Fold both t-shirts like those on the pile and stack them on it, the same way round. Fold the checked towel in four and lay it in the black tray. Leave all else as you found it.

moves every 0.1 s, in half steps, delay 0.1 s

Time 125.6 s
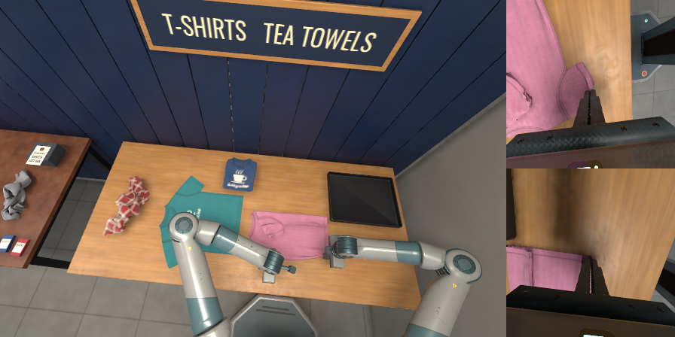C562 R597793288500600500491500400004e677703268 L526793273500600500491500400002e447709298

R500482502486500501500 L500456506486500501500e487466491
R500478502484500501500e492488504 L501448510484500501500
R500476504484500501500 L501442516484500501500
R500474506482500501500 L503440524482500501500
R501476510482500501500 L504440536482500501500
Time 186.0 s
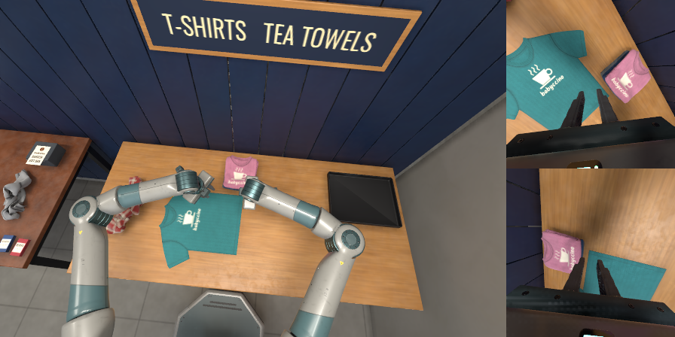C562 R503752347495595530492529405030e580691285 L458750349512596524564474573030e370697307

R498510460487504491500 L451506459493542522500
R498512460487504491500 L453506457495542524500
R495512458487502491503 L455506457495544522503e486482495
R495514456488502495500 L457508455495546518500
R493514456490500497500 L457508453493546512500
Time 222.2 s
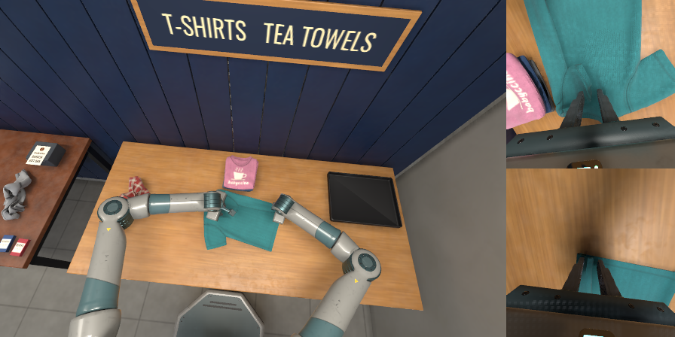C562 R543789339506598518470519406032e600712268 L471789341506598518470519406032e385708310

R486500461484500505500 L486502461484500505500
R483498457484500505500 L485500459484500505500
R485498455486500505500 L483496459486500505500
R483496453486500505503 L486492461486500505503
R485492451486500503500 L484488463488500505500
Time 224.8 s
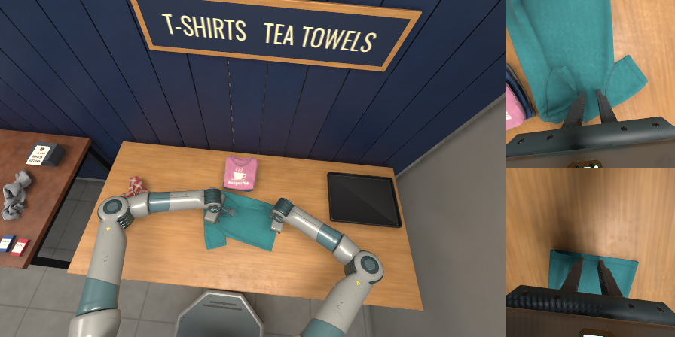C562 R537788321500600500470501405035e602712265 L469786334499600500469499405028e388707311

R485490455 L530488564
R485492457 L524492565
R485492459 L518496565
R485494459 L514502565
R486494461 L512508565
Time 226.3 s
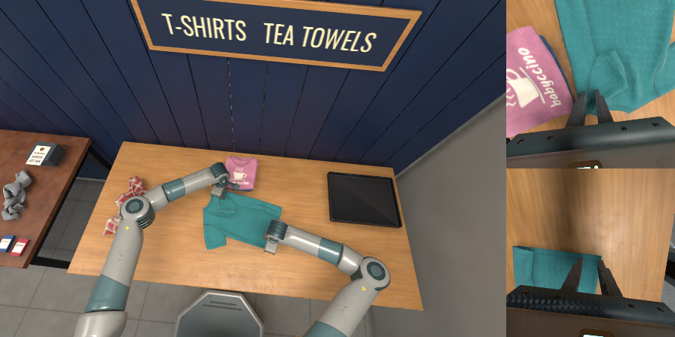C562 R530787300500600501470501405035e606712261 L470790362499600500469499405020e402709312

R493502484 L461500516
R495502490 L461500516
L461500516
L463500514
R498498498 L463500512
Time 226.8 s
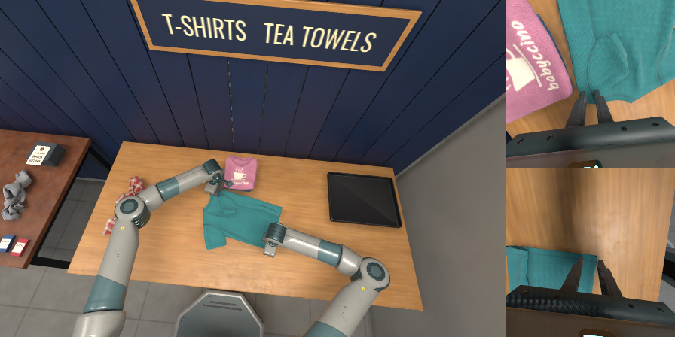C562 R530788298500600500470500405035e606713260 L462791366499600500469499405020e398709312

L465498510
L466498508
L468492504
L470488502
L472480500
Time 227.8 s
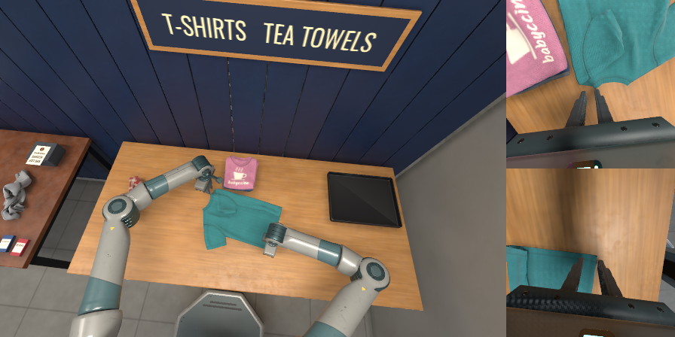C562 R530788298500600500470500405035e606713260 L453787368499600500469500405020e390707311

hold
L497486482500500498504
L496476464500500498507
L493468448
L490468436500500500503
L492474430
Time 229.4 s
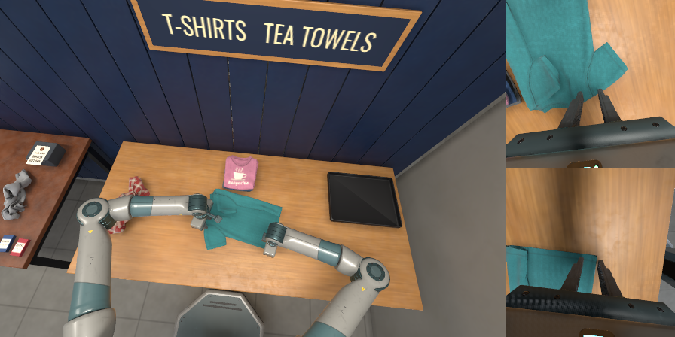C562 R530788298500600500470500405035e606713260 L456782318500600501469500405036e373704307

L511510415
L510514429
L508518437
L507522445
L505524454
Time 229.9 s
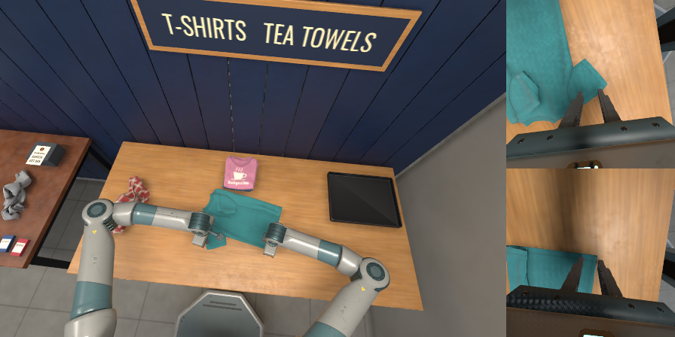C562 R530788298500600500470500405035e606713260 L458785305500600500469500405036e374707308

L502518470
hold
hold
hold
hold
R500506498 L498508498
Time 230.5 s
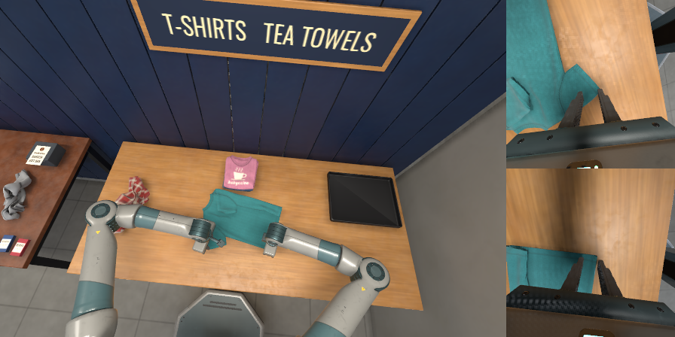C562 R530788298500600500470500405035e606713260 L459788300500600500469500405036e375710308

R500516498 L498516496
R500522498 L498522496
R498522498 L498522496
R498518498 L498518498
R498514498 L498516498
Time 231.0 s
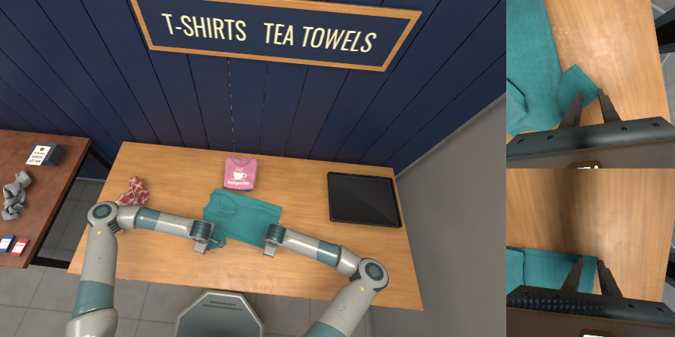C562 R530791298500600500470500405035e605715260 L459792300500600499469499405036e375713307

R500512498 L498512498
R500508498 L498510498
hold
hold
hold
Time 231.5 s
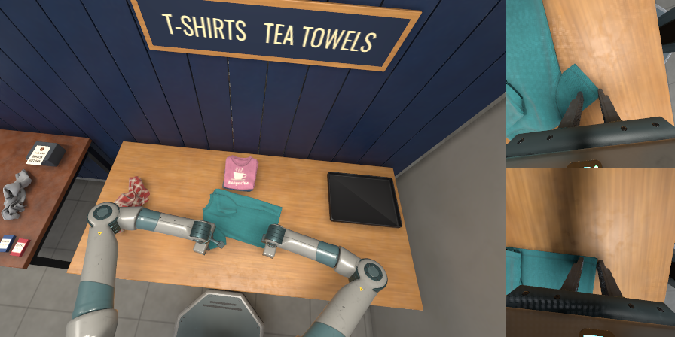C562 R530793298500600501470501405035e605716260 L459793300500600500469500405036e375714307

R500504500
R500504502498500500497 L500504500500500500494
R500504504 L500504502
R500504504498500500497 L500504504500500500497
R502504506500500500496 Le504494502
R502504506500500502494 L500504504500500500496
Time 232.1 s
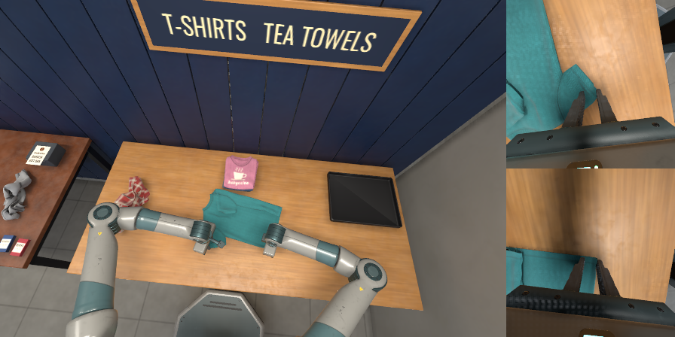C562 R530793299500600501470501405028e605716260 L459793301500600500469500405028e375713307

R502504506 L500504504
R502504506498500500497 L500504504500500500496
R502504506 L500504504
R502504506498500500497 L500504504500500500496
R502504506 L500504504
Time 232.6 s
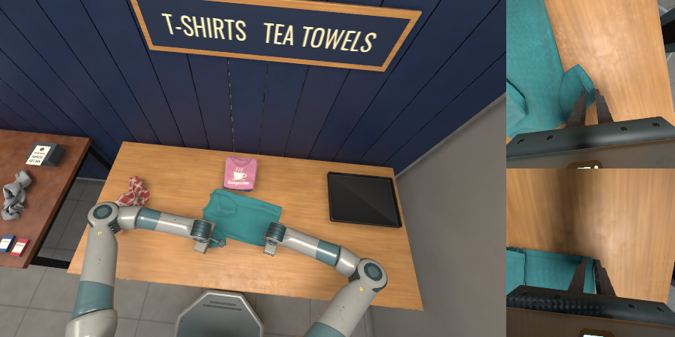C562 R530793300500600500470500405019e605716261 L459793301500600500469500405020e375712307

hold
R500504504500500500495 L500504502500500500496
hold
R500504500
hold
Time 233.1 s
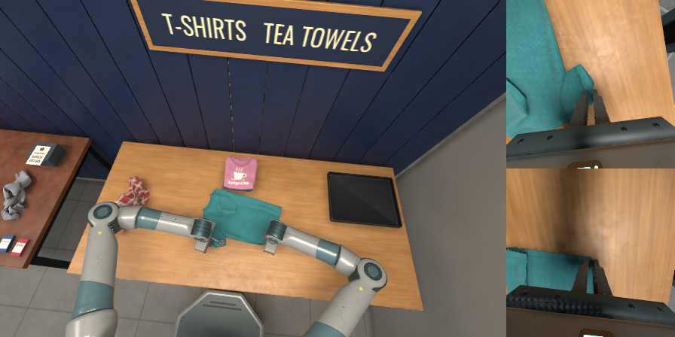C562 R531793301500600500470500405011e605716261 L459793302500600500469500405013e375712307

R500504500500500500494 L498504500500500502494
R500504500500500500494 L498504500500500502494
hold
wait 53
R498496498496500500500 L498488500498500500500
R496490498492500502500 L498472502494500500500
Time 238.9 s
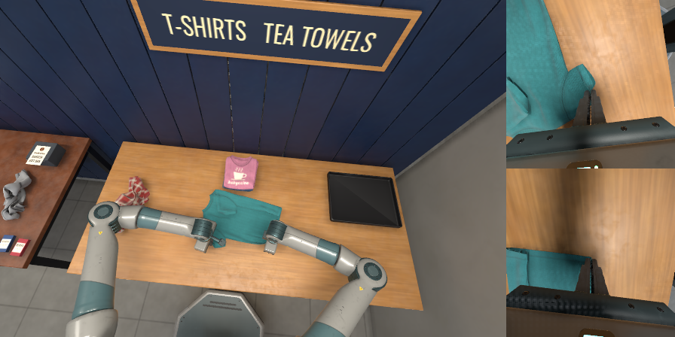C562 R531793301500600500470500405004e605716261 L459793302500600500469499405004e376712307

R496484498488500503500 L498456506492498502495
R498478500486498505500 L500446508492498502500
R500476502486498505500 L505442514492498502500
R500476504486498505500 L505440522490500503500
R500476508486500503500 L508438532490500503500
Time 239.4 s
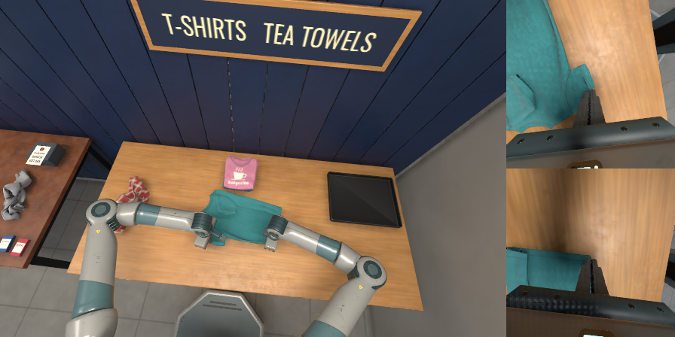C562 R531790301498600493471492405004e604714262 L459786304498600495470495405003e376708308

R501476510486500503500 L511440541490500503500
R503476514486500503500 L513442549490500503500
R505478516486500505500 L518446559492498502500
R505480518486498505500 L518452567492498502500
R505482520486498505500 L521458575492498502500
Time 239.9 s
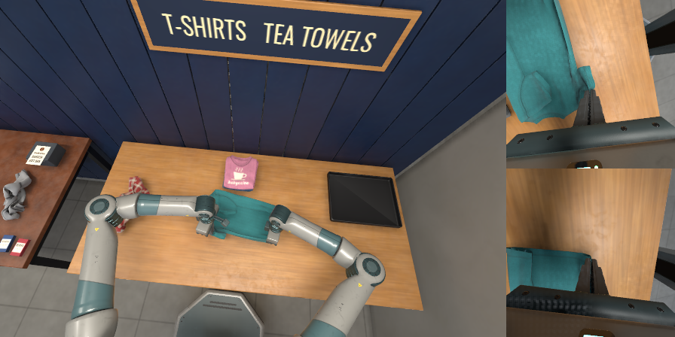C562 R531785304495598482471481406004e602712265 L462773314496599487471487405002e381700310

R505484522486498503500 L521470579492500502500
R505488522486500503500 L521480583492500502500
R505492522486500503500 L523492581492500502500
R505496520488500505500e479496521 L523504581492498502500
R503500520488500505500 L521516575494498502500
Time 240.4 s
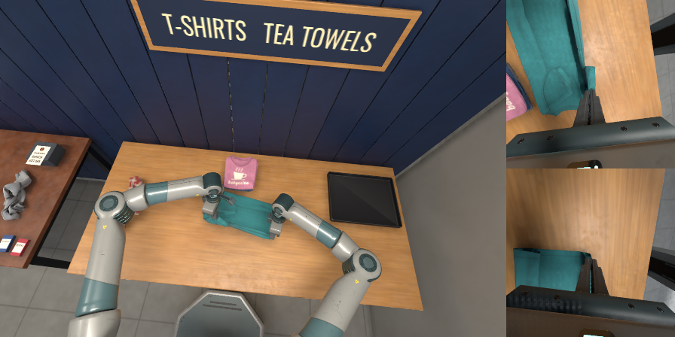C562 R533783309492596472473471408004e599711269 L467768330495598480471480406002e393698312

R505504518488498505500 L518526571494498502500
R503508516486498505500 L516536561494500502500
R503510514486498503500 L513542553492500502500
R501512512486500503500 L511548543492500502500
R502514508488500503500 L508550534494500504500
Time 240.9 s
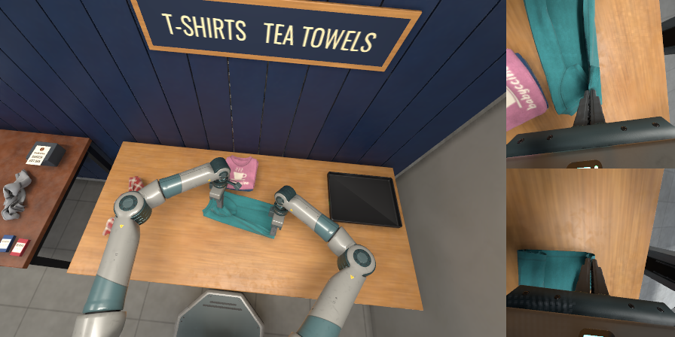C562 R534784313489592463475462411004e595712272 L471774344493596474473473408002e407703313

R500514506488500505500 L503552524494500504500
R500514504488500505500 L503550516494500504500
R500512502486498503500 L501546510492498502500
R498512500488498503500 L500540506492498502500
R498508498490498503500 L498528502
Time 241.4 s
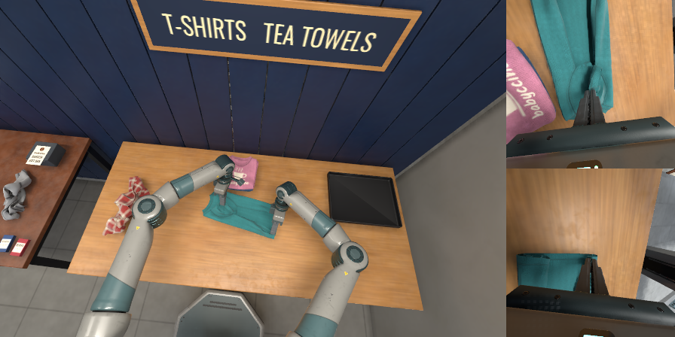C562 R534787314487589456476454415004e591715274 L472783349491595469474468409002e416707312

R498504498
R498500498498500500500
hold
R498498498
hold
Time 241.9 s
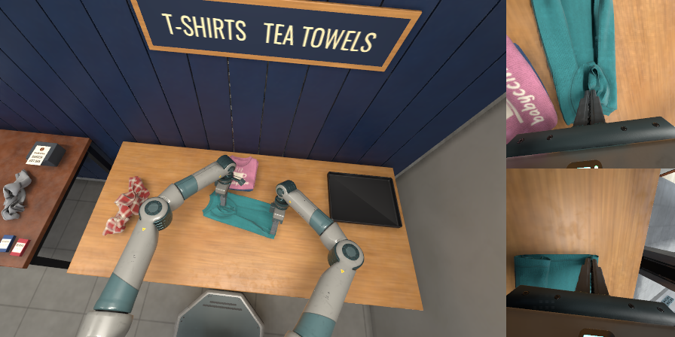C562 R534789314486586452477450417004e589716276 L472787349490594467474466410002e420710311

R500498502
R500498508 L498498496
R503498512
R503496514
R503496512502500500511 L498498498502500498511
R501498510506500498500 L498498498504500498500
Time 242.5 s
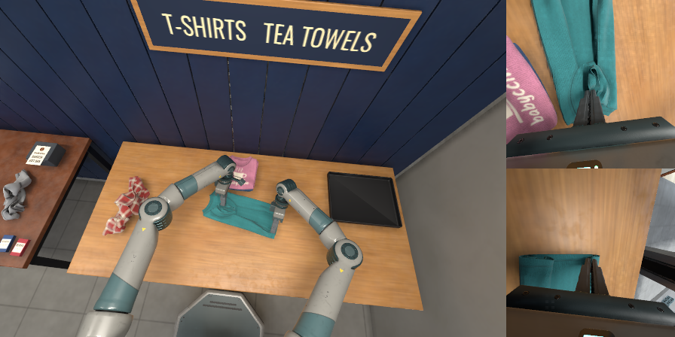C562 R535789316486586452477450417004e588716277 L472787349490594467474466410002e419710311

R500498506510500497514 L498498500506500498513
R500498504512500495500 L498498502508500498500
R500498506514500495500 L500500506510500497500
R500498508518500495500 L502500508514500497500
R503500514522500495500 L503502512516500495500
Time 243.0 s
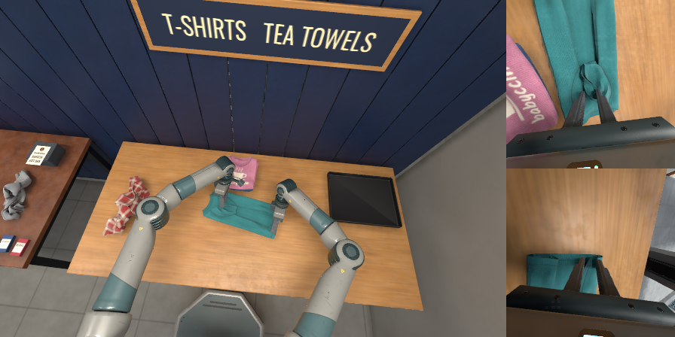C562 R535789318488589457476455414029e589715276 L472787350492595471474470408027e416709311

R505500518524500493500 L503502514516500495500
R505502522524500493500 L505502518516500495500
R506502526524500493500 L507502522516500495500
R506504528524500495500 L507502524516500495500
R506502528524500495500 L507500524518500495500
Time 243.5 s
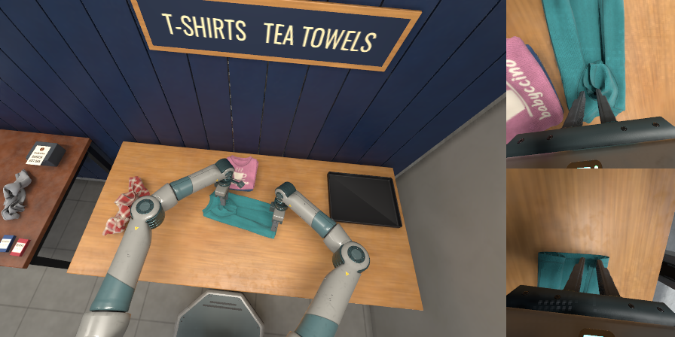C562 R537789322493596473474472408029e593713273 L474788354495598482473481405027e412708312

R508500530526500492500 L505500524518500495497
R508498532528500492500 L505498524518500495500
R508498534530500492500 L505498524518500493500
R506496530530500492500 L507496520518500495500
R505492522526500492500 L507492514516500495500
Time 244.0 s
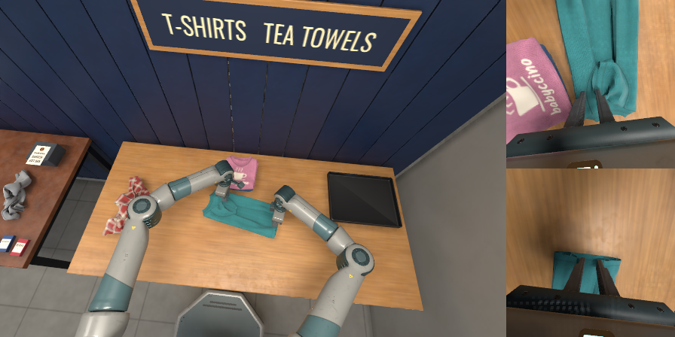C562 R538790328497599489473488404029e596712271 L475789359498600493473492404024e410708312

R505484512 L508484506
R502474502 L510470499
R502462494 L512456493
R502462492 L511454491
R500474492
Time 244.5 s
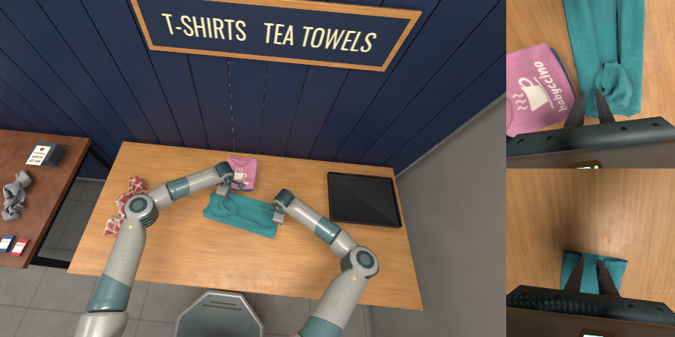C562 R540786331500600500473500404029e598709269 L478784360500600500473500404024e408704312

L502484494
hold
hold
R498494496 L491494483500500500497
R498492492 L484490465500500500496
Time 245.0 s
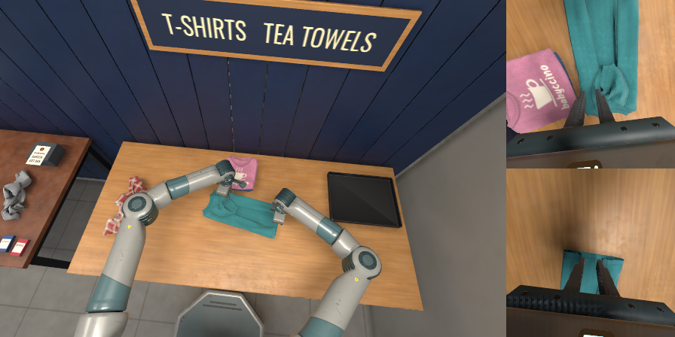C562 R540784330500600500473500404029e599709269 L479781360500600500473500404024e408703313

R497488490 L479490451
R495488488 L479490447
R495490490 L479492449
R495490490 L479494451500500500497
R495490490 L481496453
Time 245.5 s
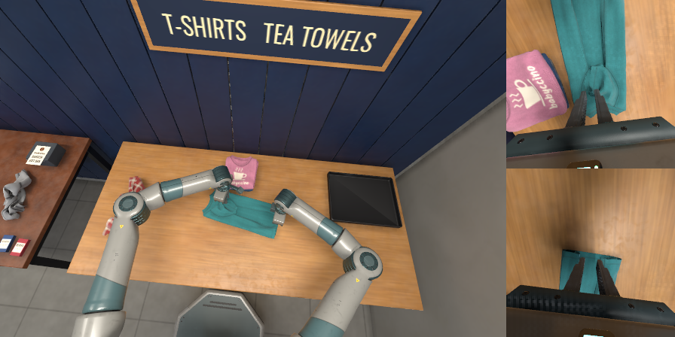C562 R539782329500600500473500404029e599708269 L475780351500600500472500404017e399702312

R495490488500500500503 L481498453
R495490488 L483504453
R495490488 L481510451e476506497
R495490490 L483522453e474510496
R495490488 L483530453e476512495
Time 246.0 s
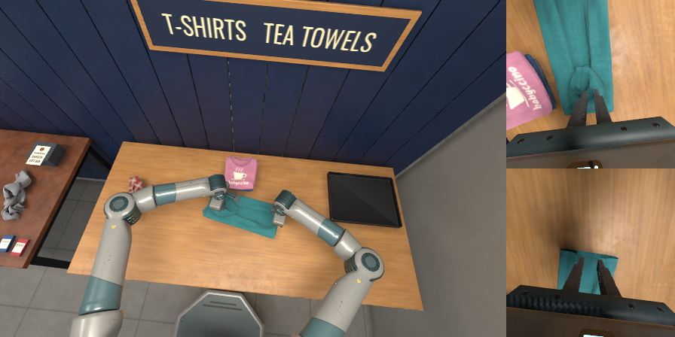C562 R539781327500600500473500404032e600708268 L472780343500600501473500404017e393702312

R495492488 L486534461
R495492488 L488534471
R495492488 L495528486
R495492488 L498524502
R495492488 L503518518
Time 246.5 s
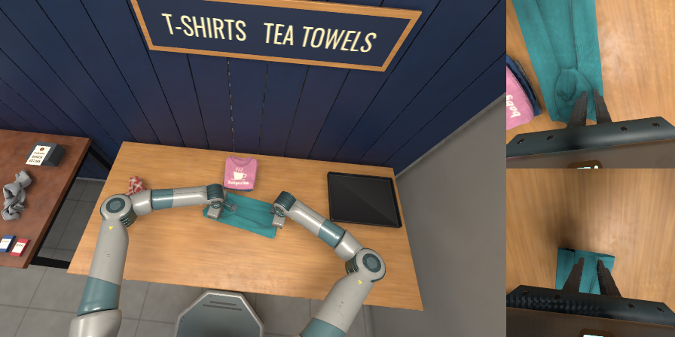C562 R538779325500600500473500404032e601707267 L470787336500600500473500404017e390705311

R495492488 L506514526
R495492486 L508508530
R495492486 L508504534
R495492486 L508500538
R495492488 L508500540
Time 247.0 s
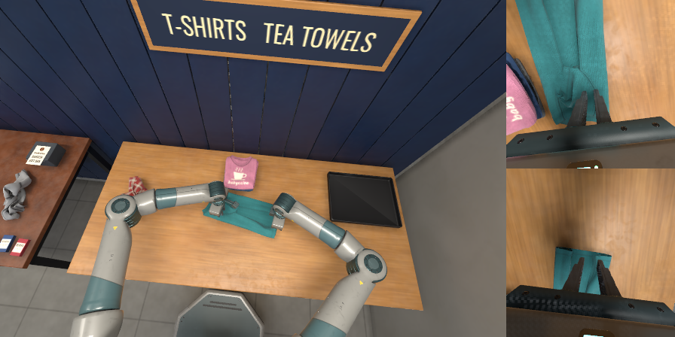C562 R537778323500600500473500404032e602706267 L471790341499600500472500404017e394707312

R495494488 L511498541
R495494486500502500500 L511498541
R495494486502510500500 L511498541
R493494486502518500500e506494496 L511498541
R493494486504526500500 L510498539
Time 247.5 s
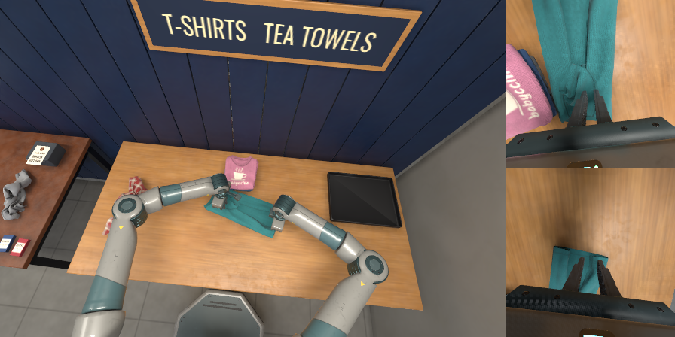C562 R537777321500600500471500404032e603706266 L474790350499600499472499404017e400707312

R493494486504530500500 L510498535
R493494486504532500500 L510498529
R495494486504532502500 L509496523
R495494486504530502500 L511486519500496500500
R495494486504530500503 L513474513500490500504
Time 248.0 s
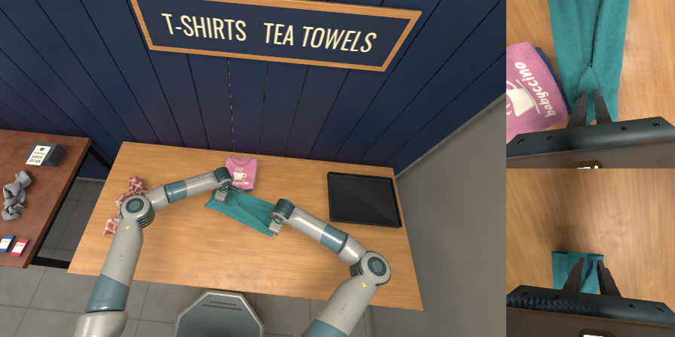C562 R536777318500600503451503413032e604706264 L476790357499600499472499404017e406707312

R493494486504530500500 L513458509500486500500
R491494485504530500500 L514450505502482500505
R491494485504532500500 L518450501500476500500
R493494484504532500500 L524454497498468500500
R493494484502530500500 L531460490496462502500
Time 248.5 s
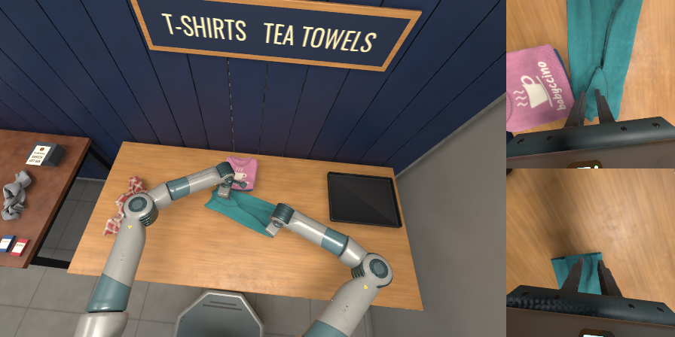C562 R535776316500600506435505424035e605706263 L479783359499600500482499402023e408704313

R493496484502530502500 L539464486496458502504
R493496484504530502500 L547466479496456502500
R493496484504532502500 L553468475496456502503
R493494484504530500500 L560470468496456502500
R491494485504530500500 L566472464496458504500
